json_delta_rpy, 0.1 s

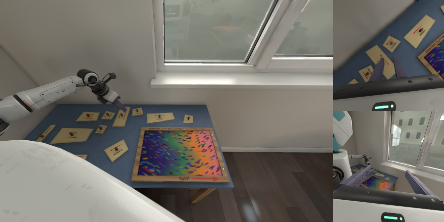R 254 -394 519, 58 80 -13, 80 -59 -8, 128. L 472 493 90, 33 -9 -94, -14 -99 4, 32. Base. Head 26 46. Camera 142 36 582, 62 31 -72, 44 -90 0

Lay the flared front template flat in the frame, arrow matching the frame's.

{"left": {"position": {"x": 0.1, "y": 7.5, "z": -7.3}, "rotation": {"roll": 0.7, "pitch": 0.2, "yaw": 0.5}}}
